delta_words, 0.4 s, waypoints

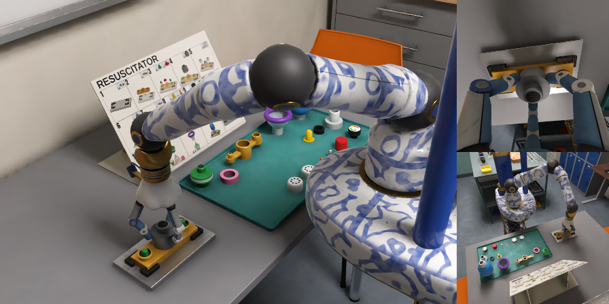R -166 770 868, 0 100 0, 97 0 23, 49, tips 0 -32 146, 28 16 145, -28 17 146. Base. Camera 833, -2 55 83, 100 3 0

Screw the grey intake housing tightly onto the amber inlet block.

R right 1 down 1 near 1 cw 26 close 15t500524490i470487485m528480484 B500500500
